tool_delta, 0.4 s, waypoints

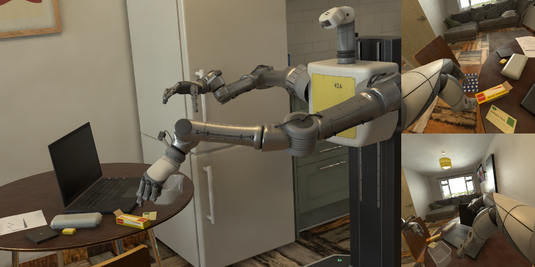R -103 384 2073, -20 53 -82, -90 -44 -6, 104, tips 9 -10 133, 25 112 135, 7 113 135, -11 113 131. L -206 578 1550, -32 93 20, 54 0 84, 28, tips 14 -20 134, 16 -81 136, 6 -47 80, -11 -44 72. Camera 670, -2 24 97, 100 8 0

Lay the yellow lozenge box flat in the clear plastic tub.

R500500500500500500500 L503501562500499500499t500500500i500500500m500500500r500500500
